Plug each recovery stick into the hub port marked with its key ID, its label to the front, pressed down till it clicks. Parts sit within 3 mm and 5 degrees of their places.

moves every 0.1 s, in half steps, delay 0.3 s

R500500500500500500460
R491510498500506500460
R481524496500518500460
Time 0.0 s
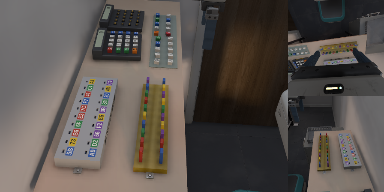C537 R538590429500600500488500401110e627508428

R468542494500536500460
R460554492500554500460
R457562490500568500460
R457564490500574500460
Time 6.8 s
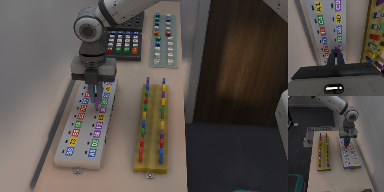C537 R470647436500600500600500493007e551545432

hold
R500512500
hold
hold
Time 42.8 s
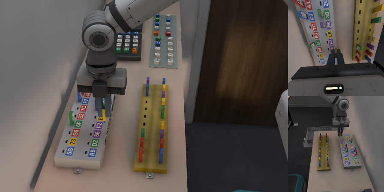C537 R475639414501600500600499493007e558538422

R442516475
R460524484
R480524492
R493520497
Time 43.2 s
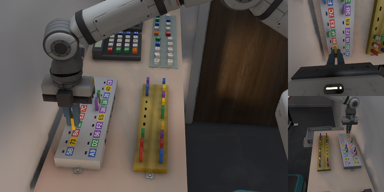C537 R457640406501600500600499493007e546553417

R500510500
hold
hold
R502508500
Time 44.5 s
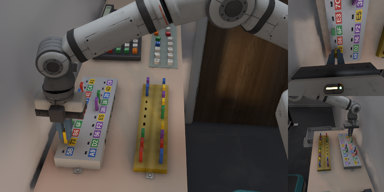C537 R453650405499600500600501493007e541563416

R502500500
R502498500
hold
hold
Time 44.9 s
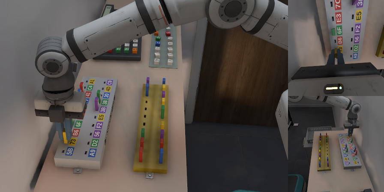C537 R453650405500600500600500493007e541563416

R502498500500498500510
R502498500500498500505
hold
hold
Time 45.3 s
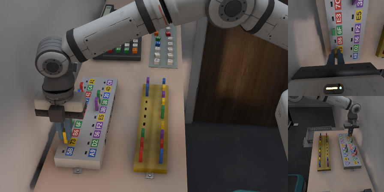C537 R453650405500600500600500493007e541562416

hold
hold
R500488500500500500511
R500468500
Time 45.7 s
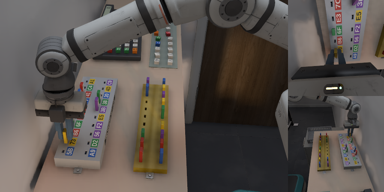C537 R454649404500600500600500494012e541562416

R510446500
R532430497
R558438496
R584464493
R600488492
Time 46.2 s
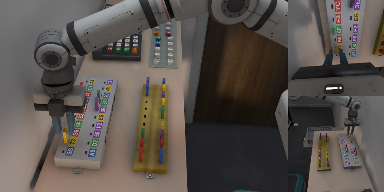C537 R454644405500600500600500494023e543559416

R607496492
R607500492
R604502491
R594510491
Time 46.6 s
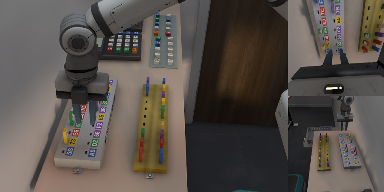C537 R470635403499600500600501494023e555542416

R582518493
R562528495
R540536498
R522534499
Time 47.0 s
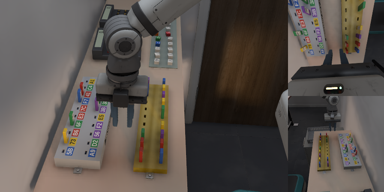C537 R492636402499600500600501494023e569529416

R508528500
R502516500
hold
hold
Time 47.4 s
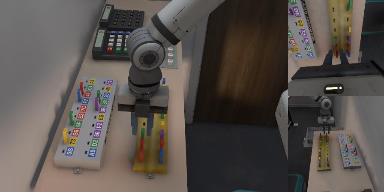C537 R501643401500600500600500494023e572526416

hold
R500518500
R500536500
R500544500
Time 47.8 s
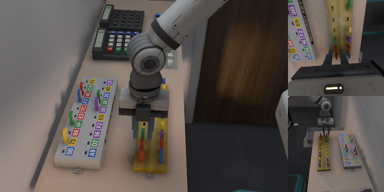C537 R502645401500600500600500494023e571527416

R500534500500502500477
R500518500
R500506500500500500500
hold
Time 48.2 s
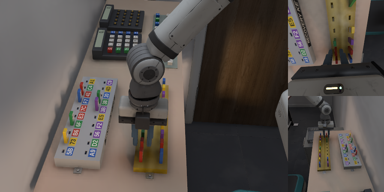C537 R502652401500600500600500493023e568530415

hold
hold
R500496500
R500480500
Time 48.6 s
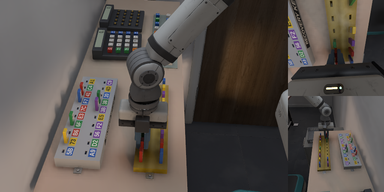C537 R502653401500600500600500493007e567531415

R498460502500502500500
R489448506500514500500
R478448513500532500500
R466460521500564500500
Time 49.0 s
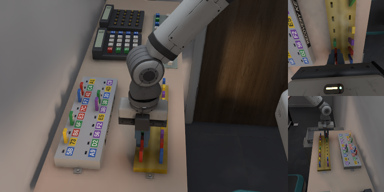C537 R502651401500600500600500493007e568530415

R455472530500590500500
R448484533500606498500
R444492534500614500500
R446496534500616500500
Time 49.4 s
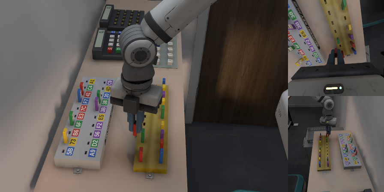C537 R496641405500600500592500460007e570528417

R446498534500616500500
R446500534500616500500
R446502534500616502500
R446500534500616502500
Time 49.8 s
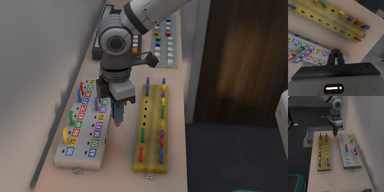C537 R485639412501600500534500406007e564533420

R446500536500616500500
R444500534500616500500
R444502534500616500500
R446504534500612502500
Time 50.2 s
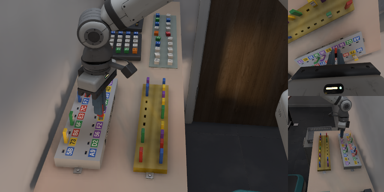C537 R473639419500600500452500412007e556539423

R448508533500602502500
R457516527500576500500
R470524521500548500500
R484526510500524502500
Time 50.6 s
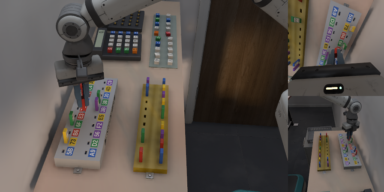C537 R461640426500600500403500476007e549549426

R495518503
R500508500
hold
hold
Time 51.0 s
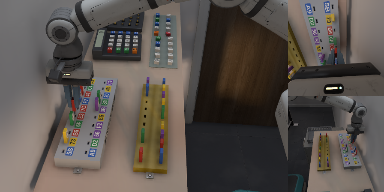C537 R455645429500600500400500507007e543557428

hold
R500508500
R500518500
R500524500
R502524500
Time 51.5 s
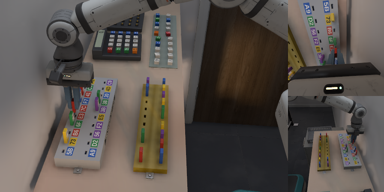C537 R455645429500600500400500507007e543557428

R502526500
R502532500
hold
hold
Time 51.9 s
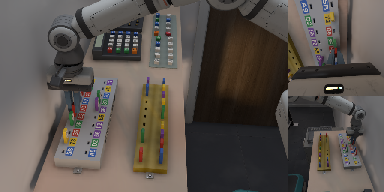C537 R455649429499600500400499507007e542558428

R500512500
R500500500
R500498500
hold
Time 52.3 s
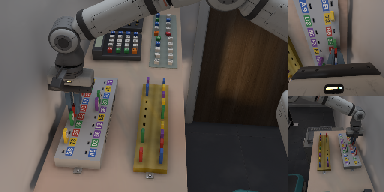C537 R455650429499600500400499507007e542559428

hold
R502498500500500500510
R502498500500500500505
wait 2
R500488500500500500511
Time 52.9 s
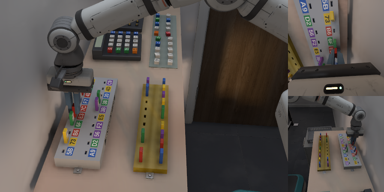C537 R455650429500600500400500507007e542559428

R500466500
R511442496
R532428487
R560438473
